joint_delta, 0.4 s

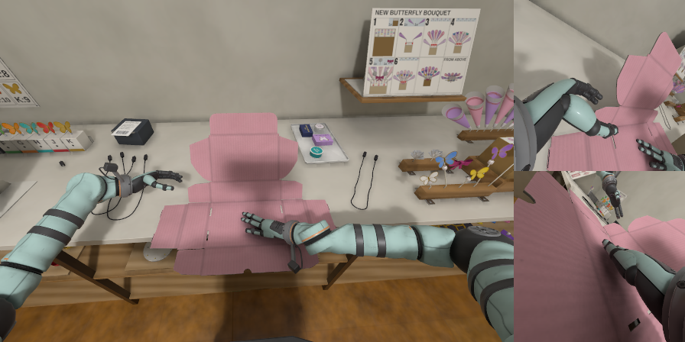R joints 51 51 -77 111 19 -32 62, 442 -53 785, 19 24 -95, 60 74 31, 25, tips 47 87 62, 22 120 82, 3 129 85. L joints 35 45 -17 75 127 -66 49, 568 214 917, -17 -96 -22, -93 8 36, 54, tips 13 -7 105, 18 -73 105, 4 -73 105. Torso joints 240. Base. Camera 145 -6 1369, 71 -6 -70, -7 -100 1

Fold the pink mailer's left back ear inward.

R521496476492531487497485t500500500i501495505m500480516 L575486483436439398288503t500502500i500498500m500498500
